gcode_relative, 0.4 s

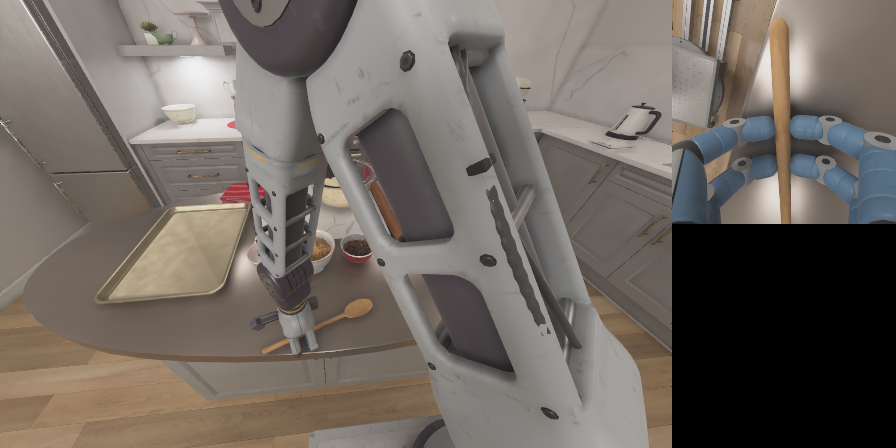R 524 246 -3, 0 0 -100, 94 34 0, 10, tips 18 -13 131, 18 12 131, -18 12 131, -18 -13 131. Base. Head -5 38. Camera 252 182 564, 78 -7 -62, -9 -100 0

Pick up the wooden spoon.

G91 G1 X0.0 Y0.0 Z0.0 A0.0 B0.0 C0.0 S0.0
M100 (thumb) 0.0 6.5 -5.4
M100 (index) 0.0 -16.9 -9.4
M100 (middle) 0.0 -16.7 -9.3
M100 (ring) 0.0 17.3 -9.3
